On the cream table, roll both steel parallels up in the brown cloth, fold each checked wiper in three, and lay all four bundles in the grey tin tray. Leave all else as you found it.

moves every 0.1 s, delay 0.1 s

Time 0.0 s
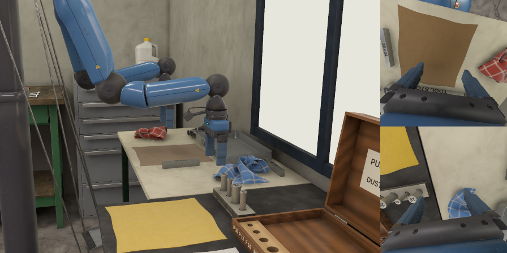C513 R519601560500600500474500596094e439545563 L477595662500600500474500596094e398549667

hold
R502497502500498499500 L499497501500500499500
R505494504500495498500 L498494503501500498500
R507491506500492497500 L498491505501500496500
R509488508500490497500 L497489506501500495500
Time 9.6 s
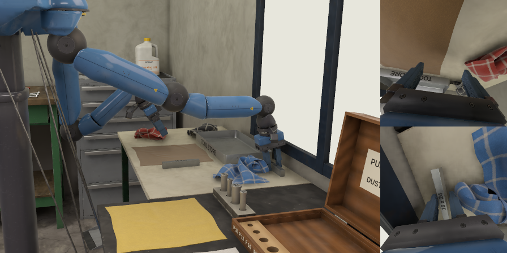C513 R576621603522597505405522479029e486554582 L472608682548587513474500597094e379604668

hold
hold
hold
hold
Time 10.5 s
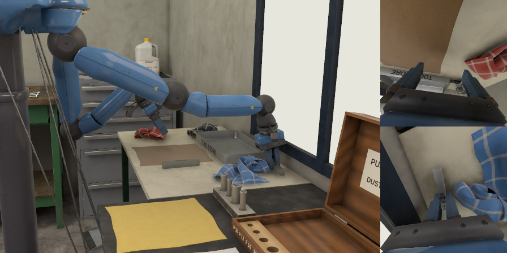C513 R576620603522598505405522479016e486552582 L472606682548587513474500597094e379602668

R499469500e498482500 L499474500e503479500
R500473500e499481500 L499475500e502479500
R500477500e500480500 L499478500e500480500
R500478500e500480500 L500480500e499480500
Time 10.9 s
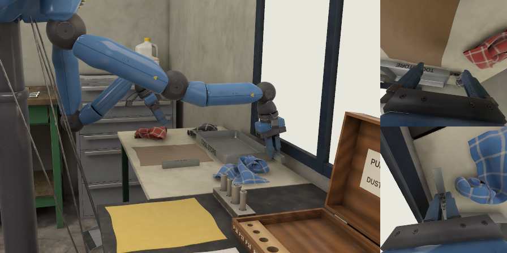C513 R576609603522597505405522479016e486543582 L472595682548587513474500597094e380592668

R500478500e500480500 L500480500e499480500
R500478500e500480500 L499480500e499480500
R499478500e500481500 L499480500e499480500
R499479500e499481500 L499480500e499480500
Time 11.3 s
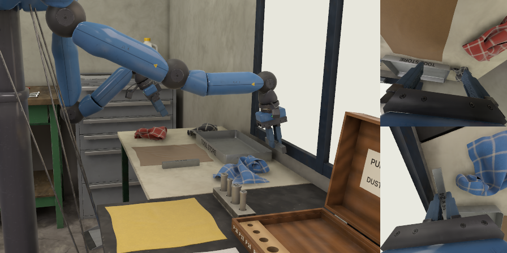C513 R576601603522597505405522479016e486534582 L472587682548587513474500597094e381583668

R500479500e500480500 L499480500e500480500
R500479500e500481500 L500481500e499481500
R500479500e500481500 L500480500e499481500
R499479500e499481500 L499480500e499480500
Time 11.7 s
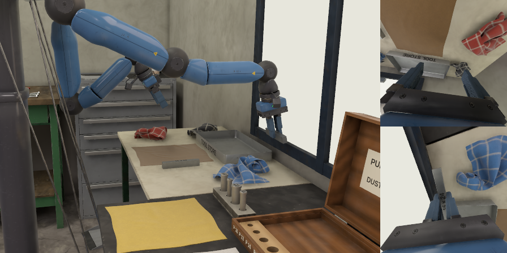C513 R576591603522597505405522479016e486525582 L472577682548587513474500597094e380574668

R499480500e500480500 L499482500e497480500
R499485500e500479501 L499487500e495480499
R500491500e501486501 L499493500e496488499
hold
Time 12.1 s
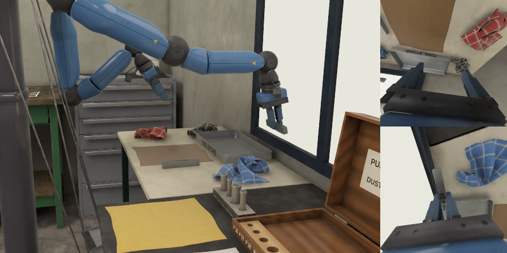C513 R576583603522597505405522479016e486516582 L472570682548587513474500597094e379565668

hold
hold
hold
R499497500
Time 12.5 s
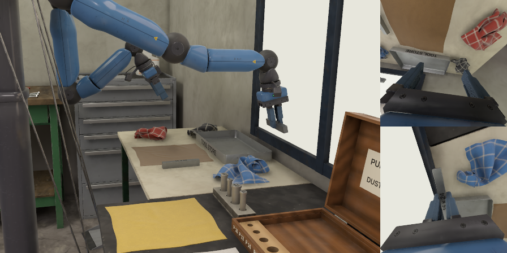C513 R576583603522597505405522479016e486515582 L472569682548587513474500597094e379565668

R495498500500502500500
R489500499500505500500
R483502499501507501500
R479503499502509501500
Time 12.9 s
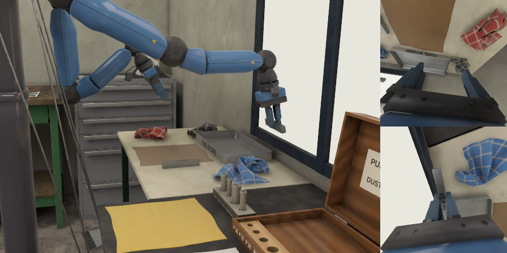C513 R575583603522598505404522481016e484519582 L472569682548587513474500597094e379565668

R476504498502511502500
R473505498502512502500
R471505498502513502500
R468506497502514503500
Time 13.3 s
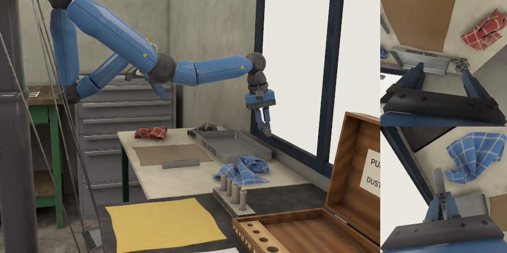C513 R564586603520598504402520499016e474532581 L472569682548587513474500597094e379565668

R468506498502515503500
R467507498502516502500
R467507498502516502500
R467508498503515503500
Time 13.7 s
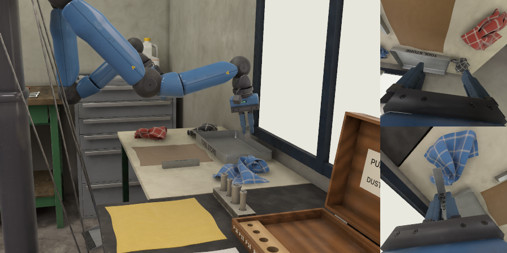C513 R552589603518598503403517519016e463544580 L472569682548587513474500597094e379565668

R468508499503515503500
R469508499502515503500
R471508499501515503500
R471508499501515503500
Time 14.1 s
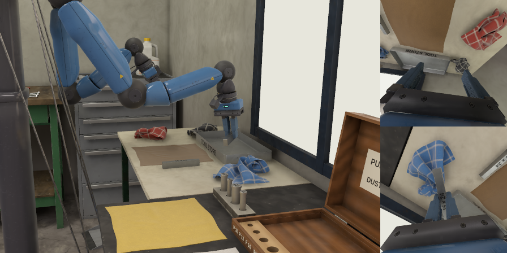C513 R535593602514599503411511545016e452552578 L472569682548587513474500597094e379565668

R471509500501515503500
R469509500500516503500
R468510500500517504500
R469510500500517504500
